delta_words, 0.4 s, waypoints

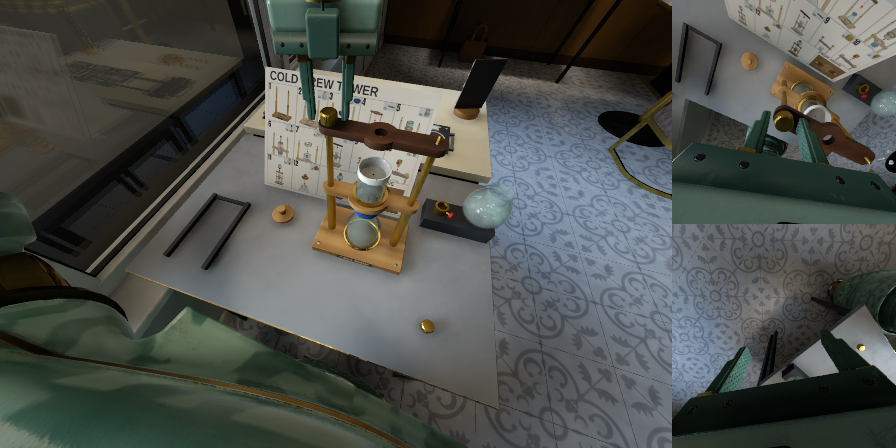R 534 233 91, 0 100 -2, -75 -1 -66, 98. L -11 178 316, 0 100 0, 100 0 -5, 38. Base. Head 22 57. Camera 510, 0 84 55, 100 0 0

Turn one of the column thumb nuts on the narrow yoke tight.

R right 0 L right 1 tipaway 0 close 38 B500500500
